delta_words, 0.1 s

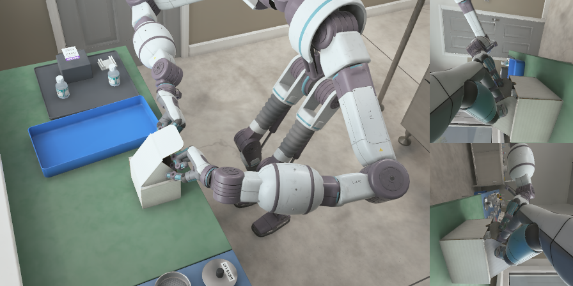R -130 1091 1013, -48 58 -66, 67 -23 -70, 0, tips 24 50 153, 32 68 155, 9 56 79. L -82 1095 902, -80 59 11, 5 24 -97, 0, tips 22 -48 152, 26 -66 154, 9 -56 78. Base. Camera 1234, 4 73 68, 100 -5 0

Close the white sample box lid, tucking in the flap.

R right 1 down 2 near 1 tipaway 0t498500500i496500500m500499501 L up 1 away 1 ccw 1t506490497i500510496m500500500 B500500500
